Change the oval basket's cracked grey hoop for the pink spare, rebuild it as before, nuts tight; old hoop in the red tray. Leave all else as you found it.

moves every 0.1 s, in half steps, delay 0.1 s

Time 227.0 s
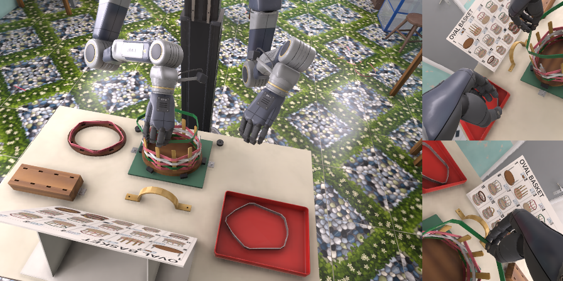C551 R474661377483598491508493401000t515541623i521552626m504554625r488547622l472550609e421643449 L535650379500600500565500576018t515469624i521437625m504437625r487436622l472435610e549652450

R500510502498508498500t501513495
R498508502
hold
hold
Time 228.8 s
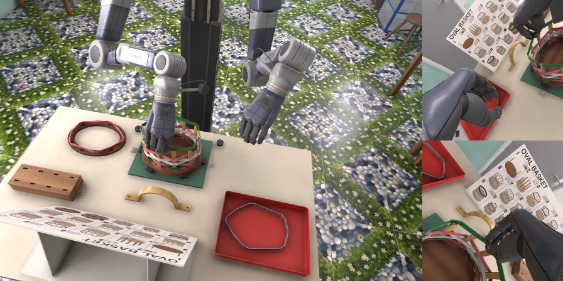C551 R474669377484598491503492400000t515541623i521552625m504553625r488547622l472550609e422645453 L535650379500600500565500576018t515469624i521437625m504437625r487436622l472435610e549652450

R500518504502500500500
R498524502
R498524502
R500524502
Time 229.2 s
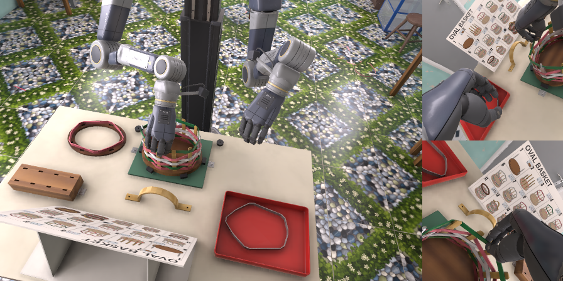C551 R474673377484598492503493400000t515541623i521552625m504553625r488547622l472550609e422646455 L535650379500600500565500576018t515469624i521437625m504437625r487436622l472435610e549652450

R500518502t501510497i500492497m500496498
R498510502t500503499i500497499m500499499
Rt500499500i500501500m500501500r500501500l500501500
Rt500498500i499503500m500502500r500503500l500503500
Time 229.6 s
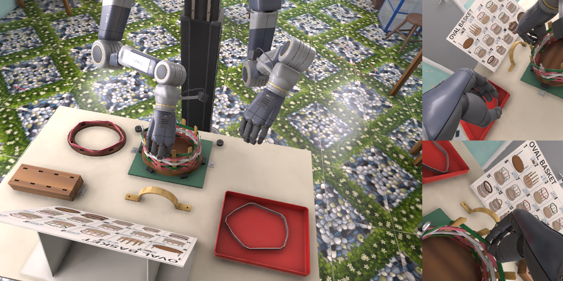C551 R474676377484598492503492400000t515539624i521553626m504554625r488548622l472550609e423647457 L535650379500600500565500576018t515469624i521437625m504437625r487436622l472435610e549652450

Rt500497500i500504500m500504500r500504500l500504500
Ri500503500m500503500
Rt500499500i500504500r500505500l500504500
Rm500501500r500508500l501506500
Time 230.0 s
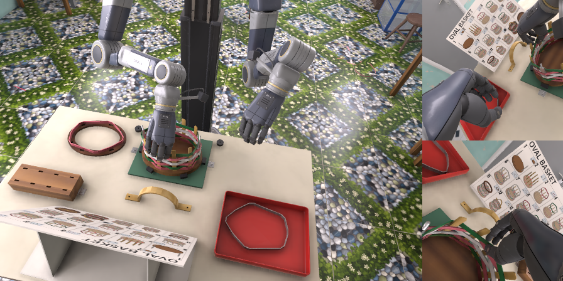C551 R474676377484598492503493400006t515536624i521557626m504558625r488552621l472554609e423647457 L535650379500600500565500576018t515469624i521437625m504437625r487436622l472435610e549652450

R500498502t500496500i500505500m500504500r500510500l500509500
R500486502t500494500i500505500m500505500r500509500
R500472502l500507500e494490484
R500458502e492486478
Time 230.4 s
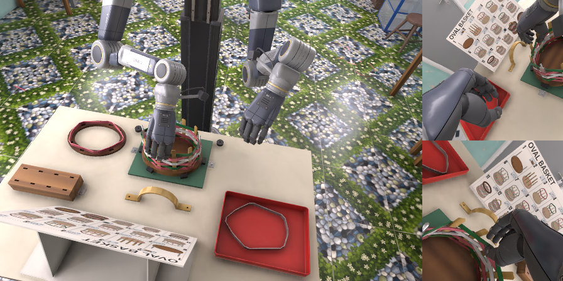C551 R474673377484598492503492400016t515532624i521562625m504562625r488563621l472563609e422646455 L535650379500600500565500576018t515469624i521437625m504437625r487436622l472435610e549652450

R498450502m500501500e496486476
R500452502e498488476
R498460502e498490480
R494472504e496494490
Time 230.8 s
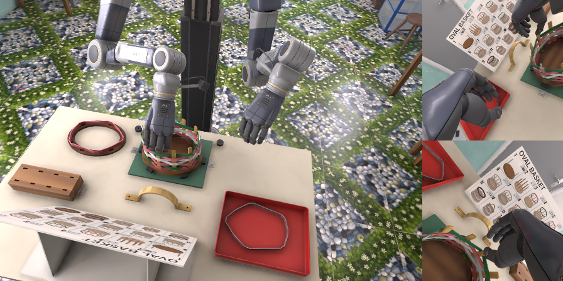C551 R474664377484598492503492400017t515531624i521563625m504563625r488563621l473566609e421643451 L535650379500600500565500576018t515469624i521437625m504437625r487436622l472435610e549652450

R488480504e494498498
R482488506500502500500e492500504
R476492508500504500500
R460498514502506500500
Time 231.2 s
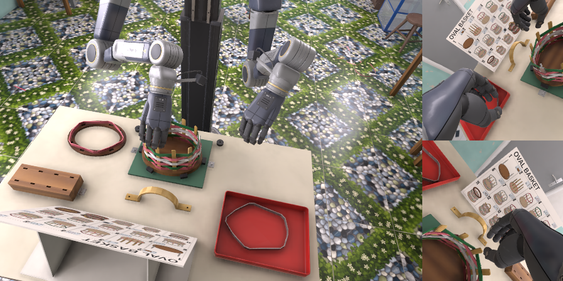C551 R471661378484598492502492400017t515531624i521563625m504563625r488563621l473566609e420643451 L535650379500600500565500576018t515469624i521437625m504437625r487436622l472435610e549652450

R438500520502508500500
R418500526502512500500
R402498528502514500500e484520566
R396498530504514500500e488518568
